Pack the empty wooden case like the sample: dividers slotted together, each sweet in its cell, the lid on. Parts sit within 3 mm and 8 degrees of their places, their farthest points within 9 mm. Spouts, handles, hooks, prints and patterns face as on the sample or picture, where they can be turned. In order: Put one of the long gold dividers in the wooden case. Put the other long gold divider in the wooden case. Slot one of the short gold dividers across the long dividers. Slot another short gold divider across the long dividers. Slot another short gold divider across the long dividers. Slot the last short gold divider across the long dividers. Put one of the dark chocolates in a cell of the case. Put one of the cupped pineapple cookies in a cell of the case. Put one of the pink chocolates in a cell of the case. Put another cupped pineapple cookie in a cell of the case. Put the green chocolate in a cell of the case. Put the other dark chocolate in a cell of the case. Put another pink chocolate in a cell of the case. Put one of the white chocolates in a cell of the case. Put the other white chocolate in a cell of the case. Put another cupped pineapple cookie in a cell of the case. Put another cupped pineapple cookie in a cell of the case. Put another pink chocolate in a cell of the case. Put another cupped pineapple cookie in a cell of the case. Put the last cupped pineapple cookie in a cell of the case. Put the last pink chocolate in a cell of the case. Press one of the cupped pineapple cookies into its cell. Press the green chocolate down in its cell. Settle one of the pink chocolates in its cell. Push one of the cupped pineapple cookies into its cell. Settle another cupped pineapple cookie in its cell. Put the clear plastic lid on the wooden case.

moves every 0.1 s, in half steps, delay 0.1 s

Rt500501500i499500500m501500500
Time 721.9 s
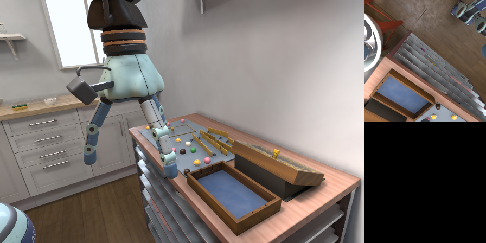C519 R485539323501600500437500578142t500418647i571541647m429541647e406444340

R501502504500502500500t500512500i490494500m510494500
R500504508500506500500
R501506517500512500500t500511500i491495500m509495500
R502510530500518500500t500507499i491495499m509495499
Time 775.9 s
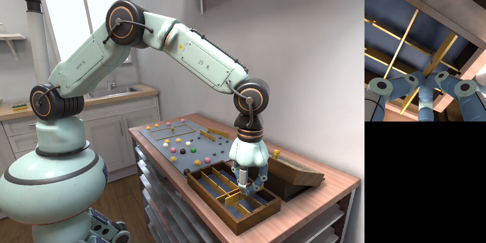C519 R541591361498600500547501412000t500491646i505504646m495504646e474484390

R500504500
R500510500
R500512500
R500510500
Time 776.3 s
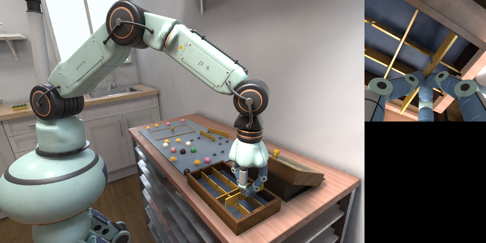C519 R541592361498600500547501412000t500491646i505504646m495504646e474485390

R500510500
R500510500
R500510500
R500510500
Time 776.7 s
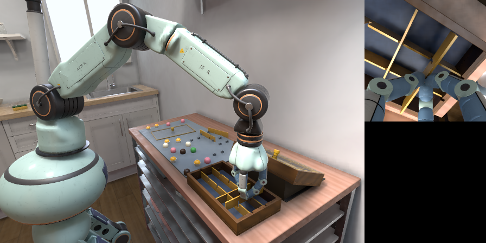C519 R541595361498600500547501412000t500491646i505504646m495504646e474486390

R500512500
R500512500
R500512500
R500514500
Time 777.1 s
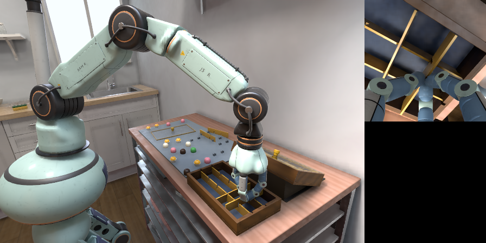C519 R541597361499600500547501412000t500491646i505504646m495504646e475487390

R500514498
R500514498
R500512500
R500510500
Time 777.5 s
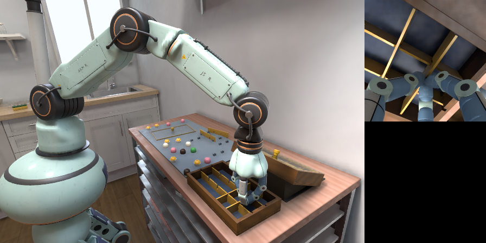C519 R541599360498600500547501412000t500491646i505504646m495504646e476489389

R500508500
R500504500
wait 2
Rt500512494i486491490m515491490
Rt500501500i499500500m501500500
Rt500498500i502501500m498501500
Rt500496500i503502500m497502500
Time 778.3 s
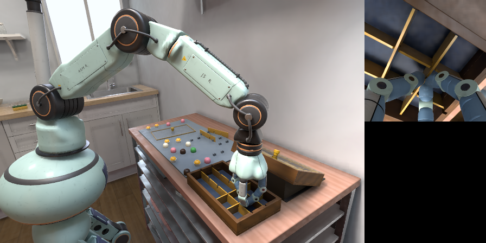C519 R541600360499600500547501412000t500491646i506505646m494504646e476489389

Rt500495499i505502499m495502499
Rt500494500i506502500m495502500
Rt500498500i507502501m494502500
Ri508502503m493502502
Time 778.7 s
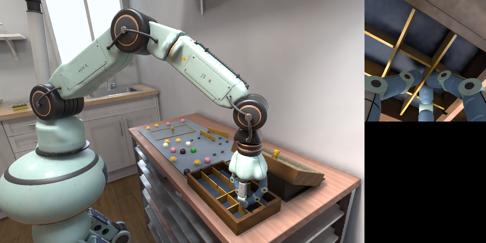C519 R541600361499600500547501412008t500484646i507506644m492506645e476489389

Ri509503503m492502502
Ri510503504m492502503
Ri511503504m491502503
Ri512503504
R500498500i513503505m490502504
R500490500i513503505m490502504
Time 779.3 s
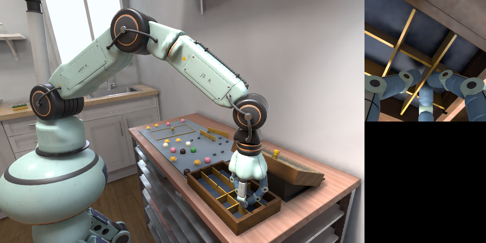C519 R541600361499600500547501412010t500485646i509507645m490507645e476489389

R500478504500498500500i512503504m490502504
R499464512500496500500i510502503
R492462531500488500500m495501502
R483468556500478500500i496499499m504499499
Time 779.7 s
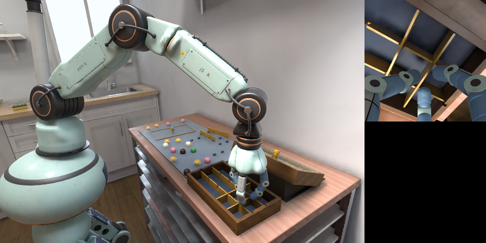C519 R541595362499600500548501412022t500485646i520509649m481509649e474486391

R479480576500472500500i492498498m506499498
R477490586502466502500m506499498
R479496592502464502500i495499498
R480500596500464500500
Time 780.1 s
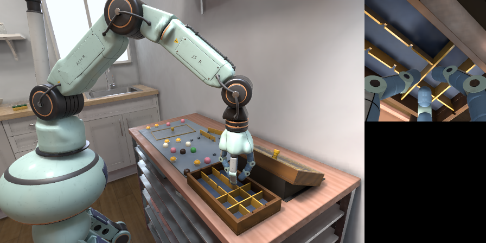C519 R536591380498600500568501426016t500485646i515508647m486508647e470475402

R480500594500464500500
R482500595502464500500
R485500593502464500500
R484500595502464500500
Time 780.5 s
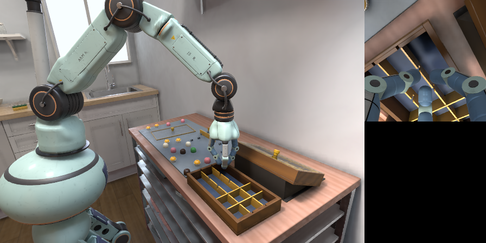C519 R532591398499600499583500445015t500485646i513508646m486508647e468472410

R486500595502464500500
R488500595502464500500
R490500594502464500500
R492500594500466500500
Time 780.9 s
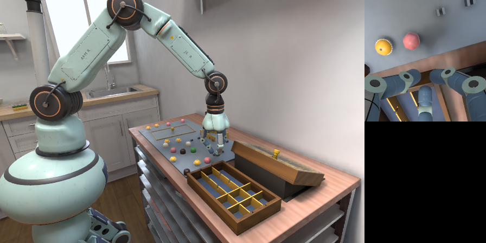C519 R529591419499600500595501470015t500485646i513508646m486508647e465469420

R494500594500466500500
R496500596502464500500
R498500595502464500500
R500500597502464500500
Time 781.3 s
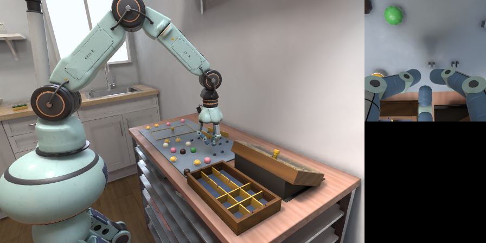C519 R528591440499600499600501497015t500485646i513508646m486508647e464470430

R500500597502464500500
R502500595502464500500
R504500595500464500500
R505502593500466498500
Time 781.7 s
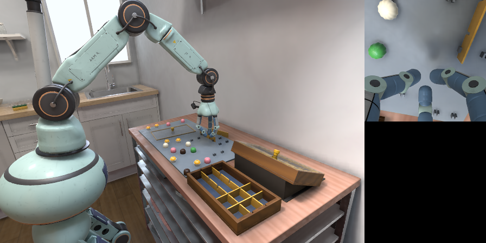C519 R528590462499600500597501524015t500485646i513508646m486508647e464473440

R506504585502470498500
R505508573502476500500
R505512555502486500500
R504514531
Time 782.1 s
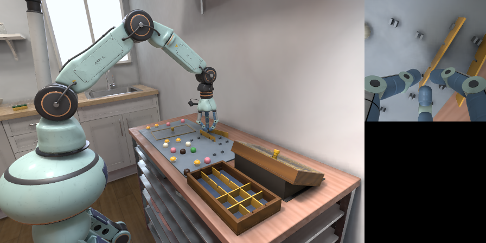C519 R528591481500600499589500546015t500485646i513508646m486508647e465479449

R500510514
R500504504500500500500
hold
hold
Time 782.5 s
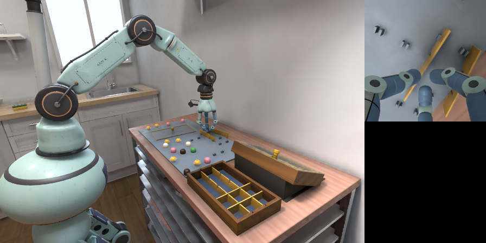C519 R529593485500600500588500548015t500485646i513508646m486508647e466482451

R502508500t500497500i503501500m498501499
R504516502
R502522502m498501500
R500526500
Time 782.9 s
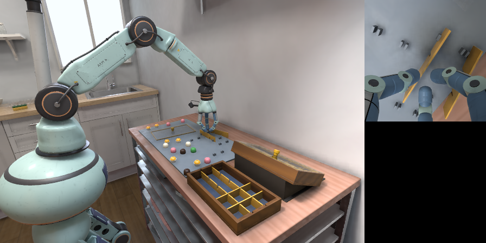C519 R529595485500600500588500548018t500483646i515508646m486508646e467483451

R498522498
R496514498
hold
R500502500
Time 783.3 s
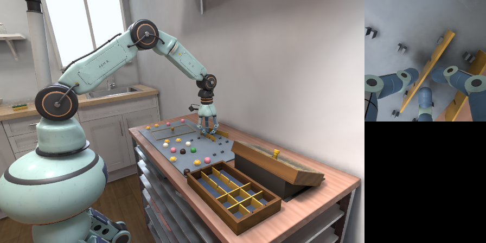C519 R529600485500600500588500548020t500482646i516509646m484509647e468485452

hold
hold
Rt500505500i496498500m505497500
hold
Ri496498500
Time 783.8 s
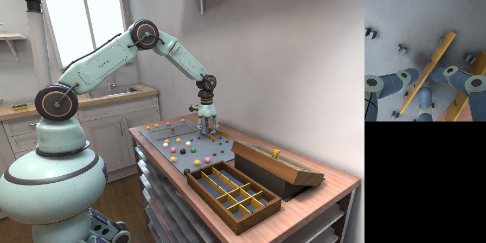C519 R529600485500600500588500548017t500484647i515508647m486508647e468485452

Rt500505500i496498500m505497500
Rt500505500i496498500m505497500
Ri496498500m505497500
Rt500499500i495497500m501499499
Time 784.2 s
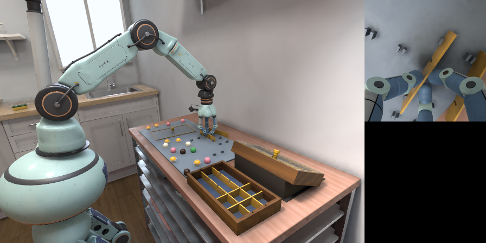C519 R529600485500600500588500548007t500489647i511506647m491506647e468485452

Rt500499500i495497500
Ri495497500
Rt500506497i494496496m507496496
Rt500515492i484491488m518490489
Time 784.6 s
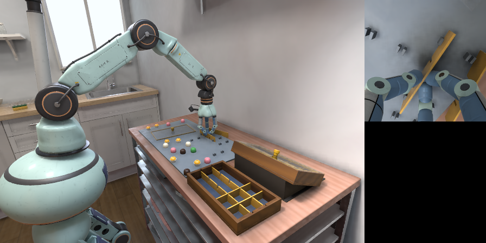C519 R529600485500600500588500548004t500488647i507504648m492505647e468485452

Rt500523487i476485479m527485480
Rt500523486i474484477m527484478
hold
hold
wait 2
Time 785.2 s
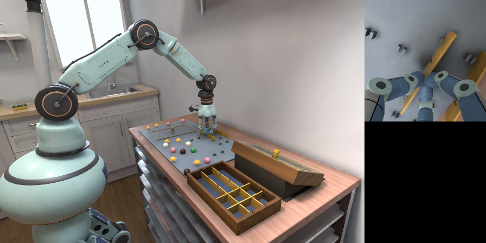C519 R529600485500600500588500548000t500491646i505504646m495504645e468485452

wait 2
R500492500
R500480500
R498464498500498500500
R495454491500496500500
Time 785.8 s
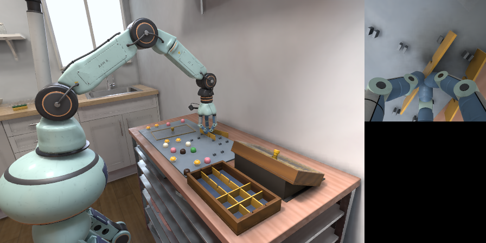C519 R529597485500600500588500548000t500491646i505504646m495504645e467484452

R487456474500490500500
R481464455500480500500
R476476437500472502500
R471488426500466502500
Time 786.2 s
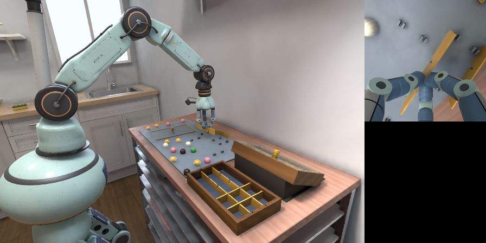C519 R526588478500600500582500557000t500491646i505504646m495504645e463476447

R472494420500464500500
R474498418500464500500
R478500417500462502500
R482500419498462502500
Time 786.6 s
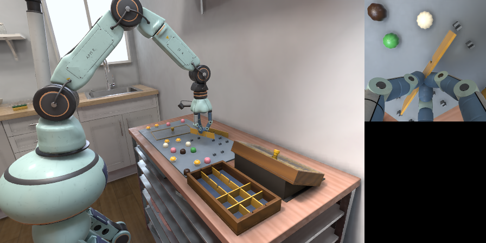C519 R519587458500600500560500580000t500491646i505504646m495504645e458466437

R484500419498464500500
R488498420500464500500
R492500418500464502500
R496500419500462502500
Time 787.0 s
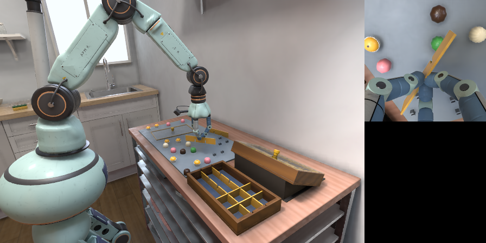C519 R517587440500600500536500593000t500491646i505504646m495504645e457463429

R500500421500464500500
R504500420500464500500
R506500418498462500500
R510500421498464500500
